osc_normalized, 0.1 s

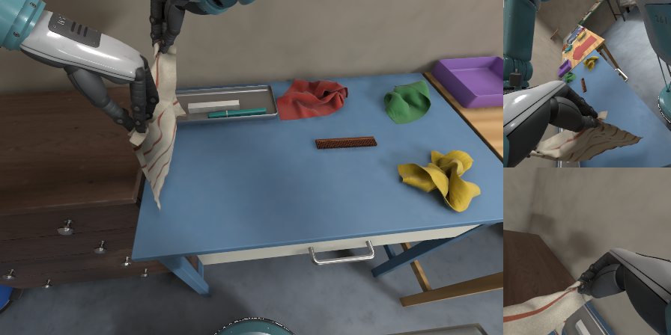R 643 115 1037, 4 47 -88, 81 50 31, 0, tips 15 41 125, 23 51 126, 4 47 126. L 440 128 1030, 2 0 -100, -17 99 0, 0, tips 16 -38 126, 24 -49 125, 4 -48 126. Base. Head -6 54. Camera 179 -7 1262, 58 -6 -81, -10 -99 0

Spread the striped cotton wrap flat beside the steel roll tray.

[0.000, 0.000, 0.000, 0.000, 0.000, 0.000, 1.00, 0.000, 0.000, 0.000, 0.000, 0.000, 0.000, 0.000, 0.000, 0.000, 0.000, 0.000, 0.000, 0.000, 0.000, 0.000, 1.00, 0.000, 0.000, 0.000, 0.000, 0.000, 0.000, 0.000, 0.000, 0.000, 0.000, 0.000, 0.000, 0.000, 0.000]
